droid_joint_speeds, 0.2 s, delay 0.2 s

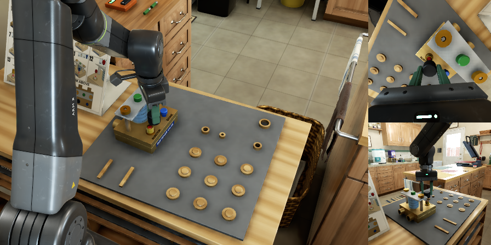R joints -15 38 95 0 47 58, 519 52 953, 0 0 -100, 69 73 0, 36. Torso joints 508. Base. Camera -120 -365 1677, 63 32 -71, 44 -90 -1

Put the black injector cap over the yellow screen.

[-0.02, 0.02, 0.03, 0.00, -0.05, 0.02, 0.76, 0.000, 0.000, 0.000, 0.00]
